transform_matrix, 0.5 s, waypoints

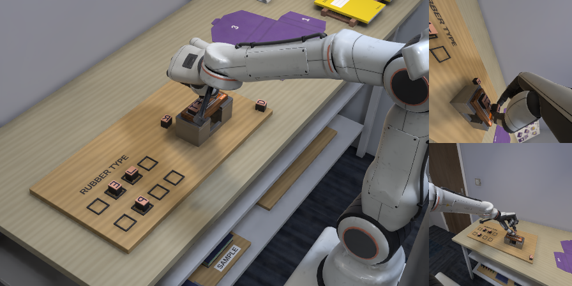R 572 -175 139, 1 -62 -78, 100 -2 3, 7, tips 22 48 176, 22 88 178, 9 64 89, -14 61 80, -31 59 72. Base. Camera -112 888 1106, 39 -63 -67, -83 -55 4
matrix: 0.031 0.999 0.011 0.572 0.781 -0.017 -0.624 -0.175 -0.623 0.029 -0.781 0.139; gripper: 0.007; thumb: 0.022 0.048 0.176; index: 0.022 0.088 0.178; middle: 0.009 0.064 0.089; ring: -0.014 0.061 0.080; little: -0.031 0.059 0.072
base: 0.000 0.000 0.000

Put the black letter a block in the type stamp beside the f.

matrix: 0.029 1.000 0.008 0.570 0.776 -0.017 -0.630 -0.178 -0.630 0.025 -0.776 0.131; gripper: 0.000; thumb: 0.023 0.065 0.171; index: 0.025 0.072 0.173; ring: -0.014 0.062 0.079; little: -0.030 0.059 0.073
